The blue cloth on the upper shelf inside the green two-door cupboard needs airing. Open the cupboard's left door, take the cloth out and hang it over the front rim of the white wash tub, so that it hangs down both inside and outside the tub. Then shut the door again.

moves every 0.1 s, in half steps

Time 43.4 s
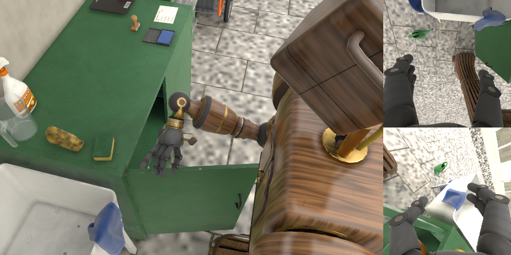C555 R487732371484559421450426455079t500451645i523548647m500548646r477602629e576724402 L457669257500600500525500597126t500576645i523426647m500426647r477426647e520570218

R575510519528474505500
R585510520528474505500
R594510526528476505500
R598512533530478506500
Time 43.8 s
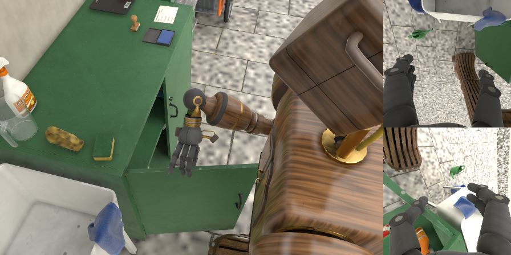C555 R507735376494575434464437432079t500451645i523548647m500548646r477602629e588723407 L456670257500600500525500597126t500576645i523426647m500426647r477426647e520570218

R597518537530478509500
R584524536529478511500
R570528534527478512500
R553536528527476512500
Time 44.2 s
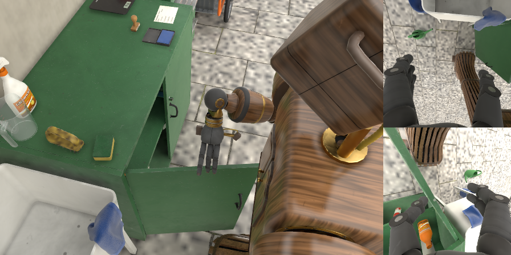C555 R525741384496587451482452414079t500451645i523548647m500548646r477602629e607716417 L457669257500600500525500597126t500576645i523426647m500426647r477426647e520570218

R540546524526476511500
R529558516521480507500
R520568511514486502500
R512576508
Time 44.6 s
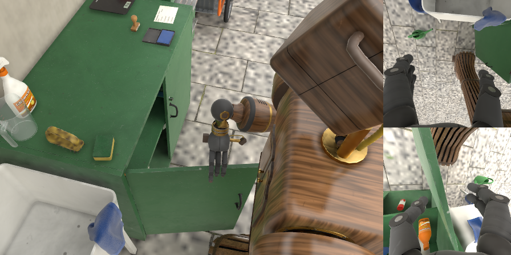C555 R531755388498593463496463407079t500451645i523548647m500548646r477602629e615715410 L456670257500600500525500597126t500576645i523426647m500426647r477426647e520570218

R503576508503498500500
R502562507
R502542504
R500520500
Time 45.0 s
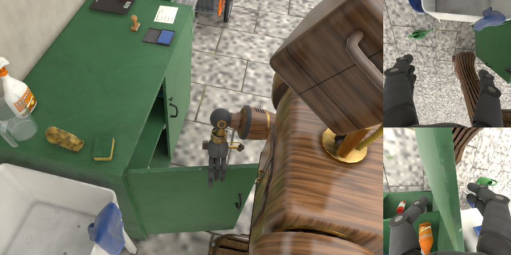C555 R531766389499593464496464407079t500451645i523548647m500548646r477602629e617717403 L456670257500600500525500597126t500576645i523426647m500426647r477426647e520570218

R500506500
hold
hold
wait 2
R502498507503498500500
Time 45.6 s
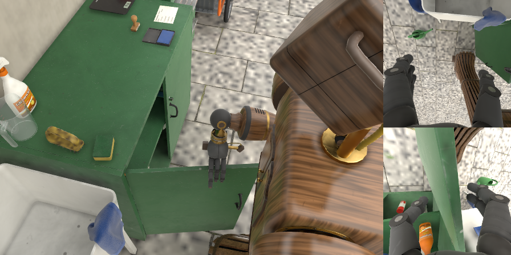C555 R531767389499593464496464407079t500451645i523548647m500548646r477602629e617717403 L456670257500600500525500597126t500576645i523426647m500426647r477426647e520570218

R503496514506496500500
R503496517506496500500
R503496517506494500500
R503496517508494500500
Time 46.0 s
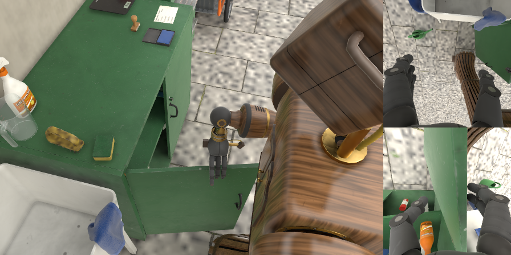C555 R532767393500595469500469405079t500451645i523548647m500548646r477602629e617716406 L456670257500600500525500597126t500576645i523426647m500426647r477426647e520570218

R503496520508494500500
R503496525510492501500
R505494532513490501500
R503492544517488500500
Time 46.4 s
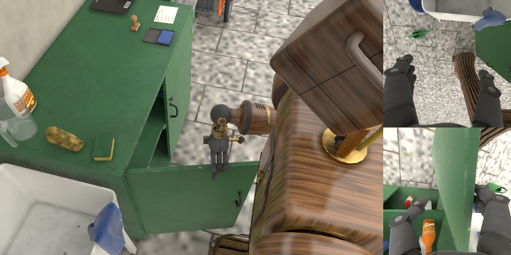C555 R532766400502597477507477403081t500451645i523549647m500549646r477602629e617715409 L456670257500600500525500597126t500576645i523426647m500426647r477426647e520570218

R500490555521484501500i500499500
R493488560527480504500
R486486561528480505500
R482486560530480506500
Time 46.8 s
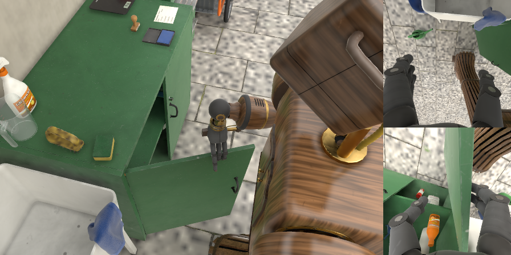C555 R530763413501600497521497402080t500451645i523548647m500549646r477602629e616714415 L456670257500600500525500597126t500576645i523426647m500426647r477426647e520570217

R477486559531480508500
R474486553531482508500
R474488550531484511500
R473488549531484513500
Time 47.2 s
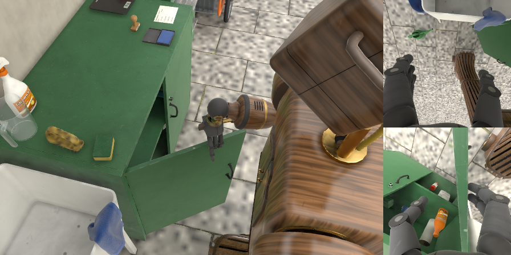C555 R524760426492598520534522408080t500451645i523548647m500549646r477602629e614715414 L456670257500600500525500597126t500576645i523426647m500426647r477426647e520570218

R472488547531484513500
R469488547531484513500
R467488549529484513500
R464490549526484513500
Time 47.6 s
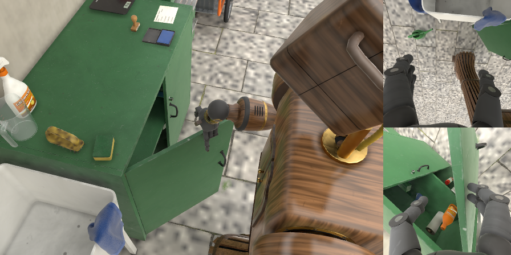C555 R517757437479589540541545421080t500451645i523548647m500549646r477602629e614715412 L456670257500600500525500597126t500576645i523426647m500426647r477426647e520570218

R462492549526484513500
R459494546523486514500
R454494542520486514500
R453494538519488512500
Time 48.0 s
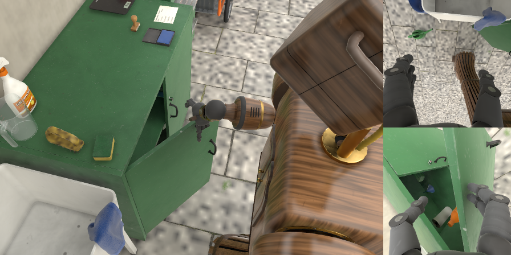C555 R507756448466579551544561435080t500451645i523548647m500549646r477602629e613715414 L457670257500600500525500597126t500576645i523426647m500426647r477426647e520570218

R451494537517490511500
R449496534514490511500
R447496532512490511500
R446496531510490510500
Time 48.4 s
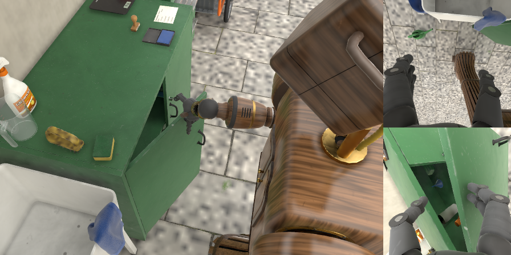C555 R497755454457571555544570444080t500451645i523548647m500549646r477602629e607717415 L456670257500600500525500597126t500576645i523426647m500426647r477426647e520570217

R446496531509490508500
R444496527507490507500
R444498524506490506500
R447498521506492506500
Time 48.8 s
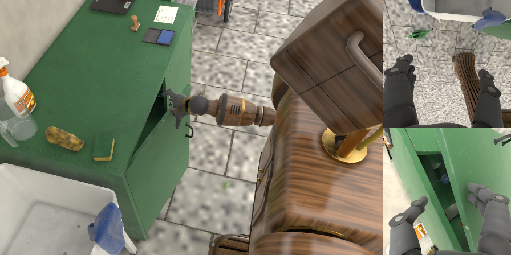C555 R482754461449565556544576452080t500451645i523548647m500548646r477602629e598719416 L456670257500600500525500597126t500576645i523426647m500426647r477426647e520570217

R450498518504492504500
R454498514503492503500
R458498512503492503500
R461498512503494503500
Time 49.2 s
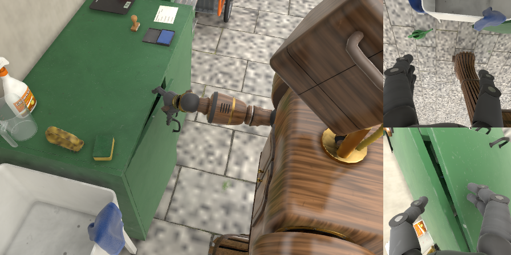C555 R473754464445563555545578456080t500451645i523548647m500548646r477602629e589720416 L456670257500600500525500597126t500576645i523426647m500426647r477426647e520570217

R463498509501494501500
R466500507501494501500
R470500505
R476498505499498501500
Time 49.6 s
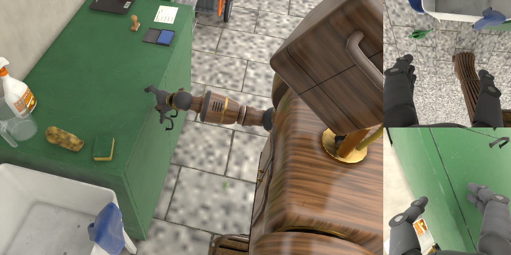C555 R465754466442562553546579459080t500451645i523548647m500548646r477602629e583720416 L456670257500600500525500597126t500576645i523426647m500426647r477426647e520570217

R480498503500496500500
R489498503
hold
hold
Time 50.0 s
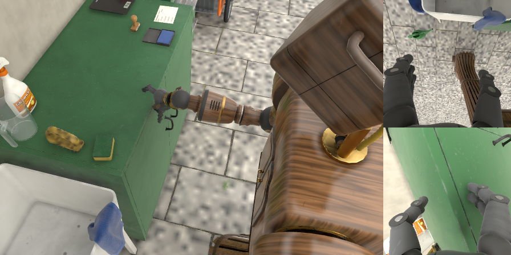C555 R463754467441562552547579459081t500451645i523548647m500549646r477602629e580720416 L457669257500600500525500597126t500576645i523426647m500426647r477426647e520570218

R515496495
R537490491m500498500
R558488486
R570484484
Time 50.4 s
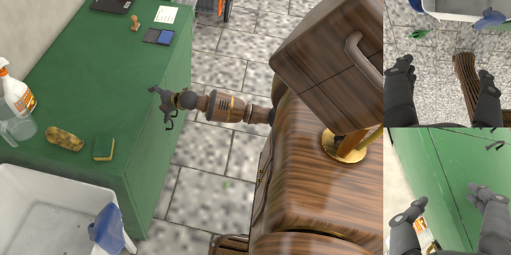C555 R472752464441562552546579459080t500451645i523548647m500548646r477602629e588719418 L456670257500600500525500597126t500576645i523426647m500426647r477426647e520570218

R570482484
R563484486
R548490487
R531492491
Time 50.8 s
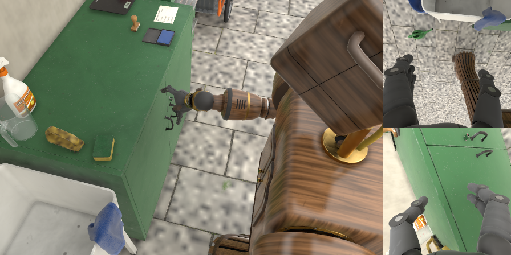C555 R484749461441562552546579459079t500451645i523548647m500548646r477602629e603714423 L457669257500600500525500597126t500576645i523426647m500426647r477426647e520570218

R515496495
hold
hold
hold
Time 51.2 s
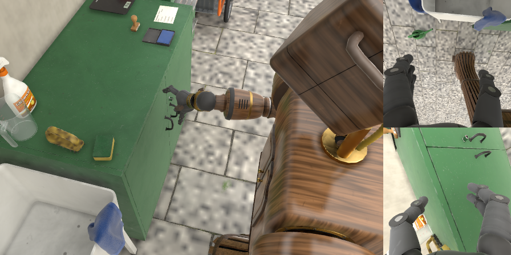C555 R485749461441562552546579459079t500451645i523548647m500548646r477602629e605713423 L456670257500600500525500597126t500576645i523426647m500426647r477426647e520570218

hold
hold
hold
hold
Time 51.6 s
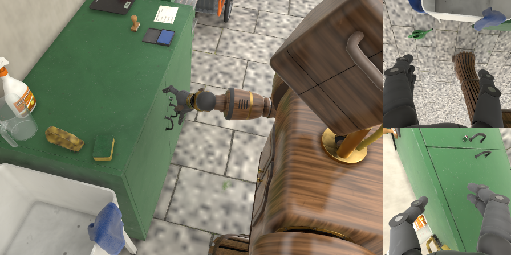C555 R485749461441562552546579459079t500451645i523548647m500548646r477602629e605713423 L456670257500600500525500597126t500576645i523426647m500426647r477426647e520570218

done
